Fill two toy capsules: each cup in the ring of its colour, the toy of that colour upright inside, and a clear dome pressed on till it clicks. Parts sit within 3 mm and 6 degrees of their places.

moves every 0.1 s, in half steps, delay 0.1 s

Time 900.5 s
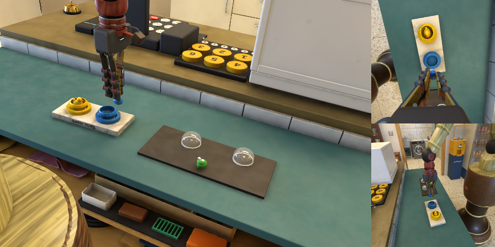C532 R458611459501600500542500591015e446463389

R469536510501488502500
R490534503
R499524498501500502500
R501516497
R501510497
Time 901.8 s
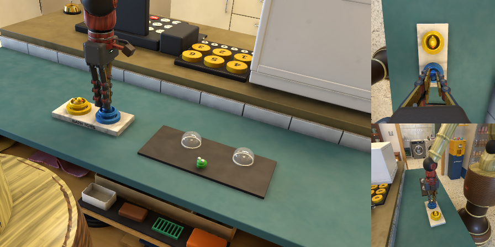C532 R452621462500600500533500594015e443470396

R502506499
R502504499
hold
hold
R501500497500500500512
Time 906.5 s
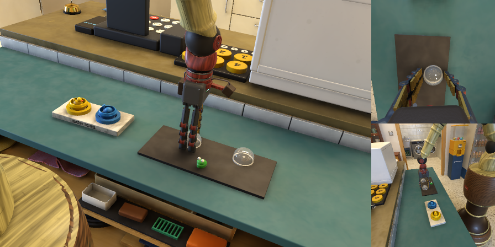C532 R514633441500600500533500595055e480479389

hold
hold
hold
R499478498
R497456499
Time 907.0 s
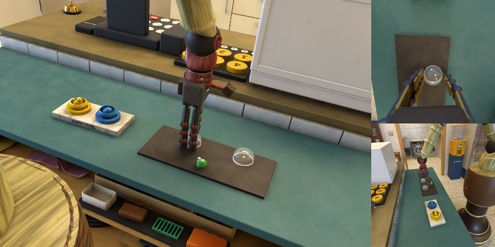C532 R514631441500600500533500595052e479478388

R494430501
R484418503
R460422513
R431440523
R413466531
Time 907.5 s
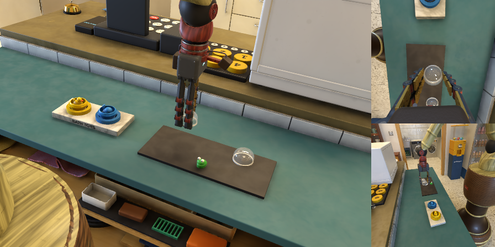C532 R506613443500600500533499595052e470466382

R404488536
R401498535
R401498535
R400496533
R402496532
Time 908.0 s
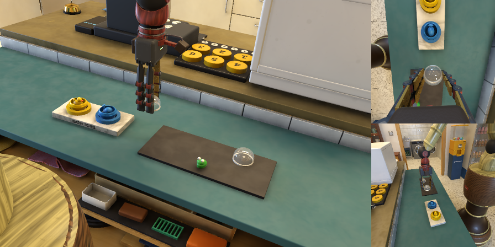C532 R479612453501600500533500595052e456464387

R402498532
R403498534
R403498534
R403498534
R403498534
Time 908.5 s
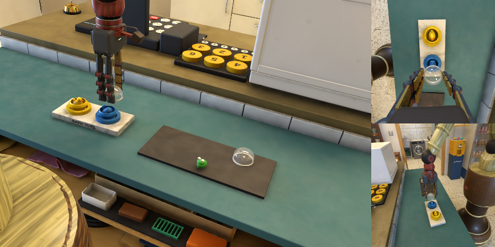C532 R452612462501600499533500595052e443465392

R405498533
R412504530
R426514525
R451524517
R475530508
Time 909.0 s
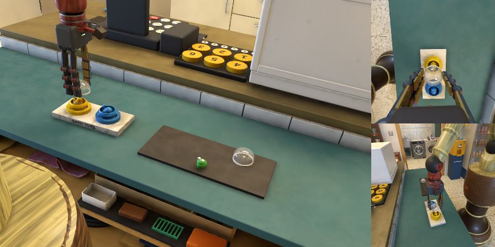C532 R431616469501600499533500595053e432470397

R492528502
R499522498503500501500
R501514497
R500510496
hold
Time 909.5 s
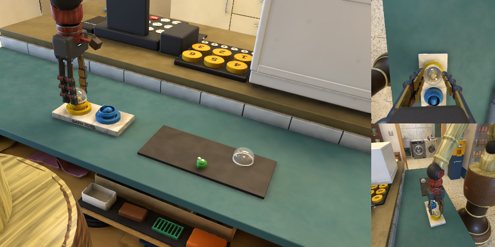C532 R429622470500600500533500595053e431474400

hold
hold
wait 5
R505498497
R505500497
R504502498
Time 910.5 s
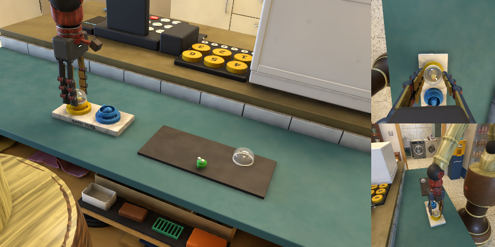C532 R430622470500600500533500595053e432474400

R501502497
R501502497
R501502497
R501502497
R501502497
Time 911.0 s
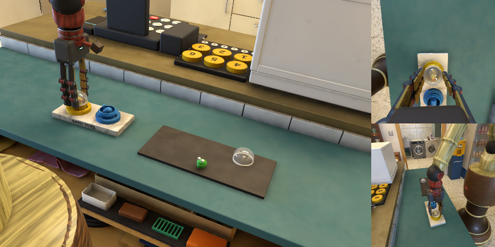C532 R430624470500600500533500595053e432475401

hold
hold
R501500497500500500511
hold
hold
hold
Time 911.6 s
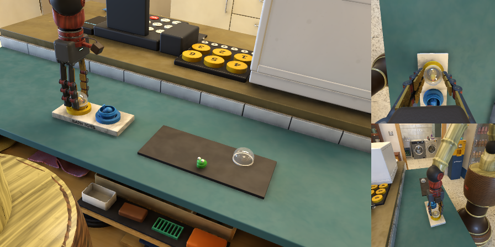C532 R430625470500600500533500595055e432476401

hold
R500494496
hold
hold
hold
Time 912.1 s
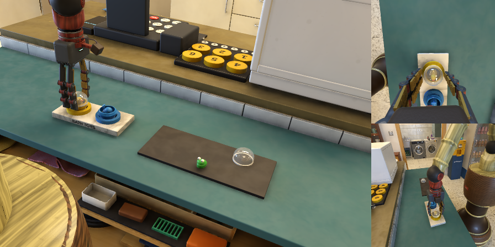C532 R430625470500600500533500595064e432475401

R502484499
R501470497501500502472
R501460497
R501462497500500500460
R502470499500500500460
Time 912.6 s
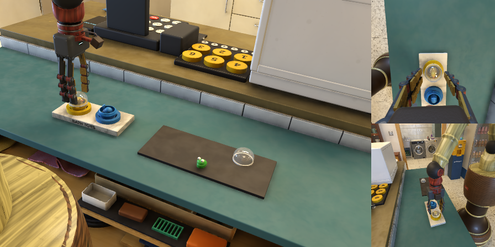C532 R430619470500600501533500595063e432472399

R501482497500500500460
R501492497500500500460
R499494498500500500465
R501498497
R501500497
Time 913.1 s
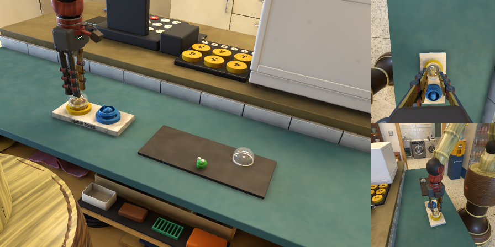C532 R430616470500600500532500595026e432470397

R501502497
R501502497
R501506497
R500510496
R501514493
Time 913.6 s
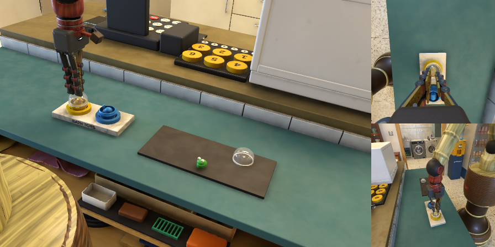C532 R430617470500600501532499595013e432471398

R500518491
R500522491
R502524490
R502524490
hold
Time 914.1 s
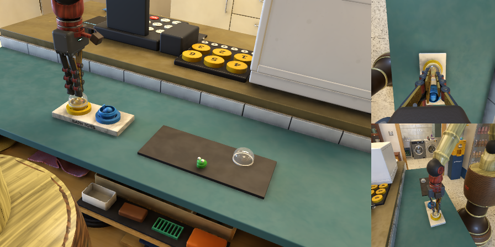C532 R430617470500600502532499595013e432471398

hold
R505504488
R513486485497500499540
R538466477497500499540
R563452469500500500540
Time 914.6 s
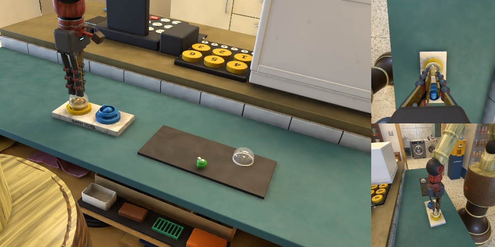C532 R434615468500600500532500595013e434469396

R584462463502500499540
R595482458500500500540
R600496458498500501540
R601498460499500498540
R599498461499500498535
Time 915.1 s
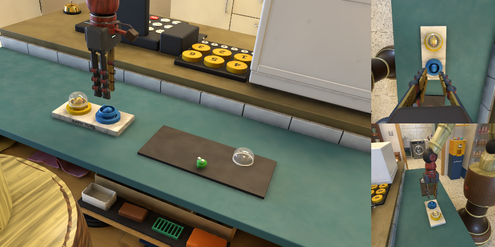C532 R459610458499600501532500595043e446463388

R598496459
R600496458
R600496458
R601498460
R601498460
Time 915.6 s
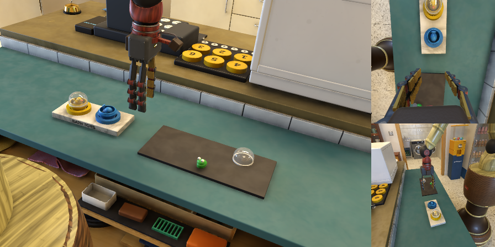C532 R486610448499600501533500595069e460463383

R601498460
R601496460
R600496458
R600498458
R601498460
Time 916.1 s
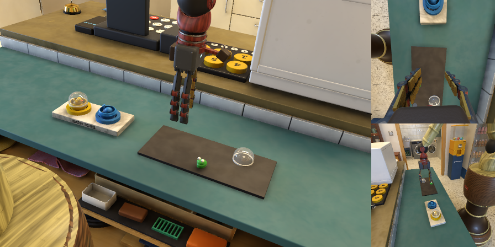C532 R513610438499600501532500595069e473464378

R601498460
R600498458
R597500462
R587508464
R575518468
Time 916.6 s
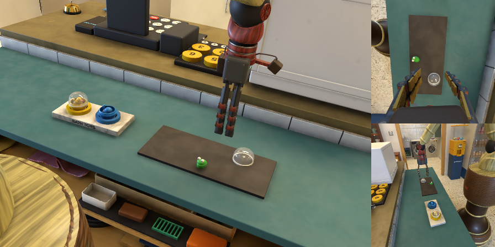C532 R540611429499600501532500595069e487469374

R554528478
R531532487
R513530494
R504522498
R499514498
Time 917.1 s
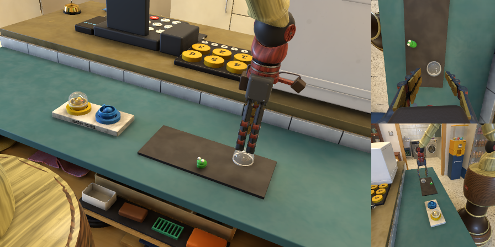C532 R549620425499600500532500595069e494476375

R499508498
hold
hold
hold
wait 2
R496498500
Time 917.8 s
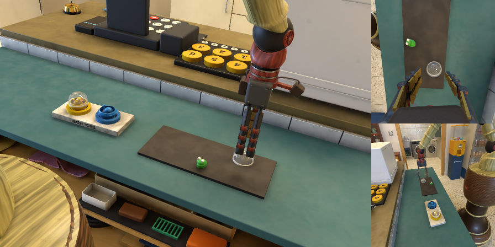C532 R549621425500600500532500595069e495477375

R494498501
R494496501
hold
hold
hold
R499514503
